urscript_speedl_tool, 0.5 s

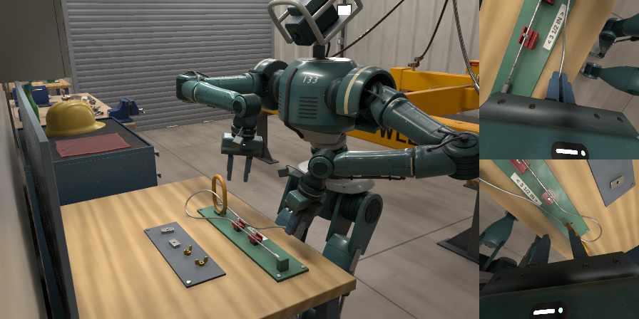R -16 407 1103, -14 99 7, -99 -14 -7, 36. L 124 514 980, -34 92 18, 71 13 69, 4. Base. Camera 558, -1 31 95, 100 2 0

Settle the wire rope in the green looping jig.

speedl(in_tool([0.028, -0.045, 0.140, -0.34, 0.08, -0.53]), a=5) # right
rq_move(171) # right
speedl(in_tool([-0.192, -0.072, -0.046, 0.03, -0.03, 0.14]), a=5) # left
rq_move(255) # left
set_base([0.000, 0.000, 0.000])
